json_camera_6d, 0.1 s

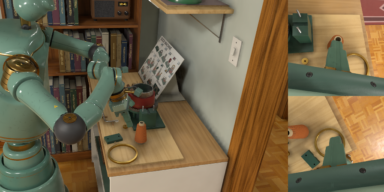R -57 109 1213, 30 85 44, -2 47 -88, 0. L -55 32 1356, 66 67 35, -2 48 -88, 0. Base. Camera 882, 6 -88 -48
{"right": {"position": [-0.057, 0.109, 1.213], "rotation": [0.954, -0.253, -0.161, -0.024, 0.468, -0.883], "gripper": 0.000}, "left": {"position": [-0.055, 0.032, 1.356], "rotation": [0.753, -0.570, -0.329, -0.023, 0.476, -0.879], "gripper": 0.000}, "base": [0.000, 0.000, 0.000]}

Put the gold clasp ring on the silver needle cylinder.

{"right": {"position": [-0.066, 0.150, 1.226], "rotation": [0.953, -0.251, -0.167, -0.030, 0.473, -0.881], "gripper": 0.000}, "left": {"position": [-0.064, 0.073, 1.369], "rotation": [0.750, -0.572, -0.332, -0.028, 0.474, -0.880], "gripper": 0.000}, "base": [0.000, 0.000, 0.000]}
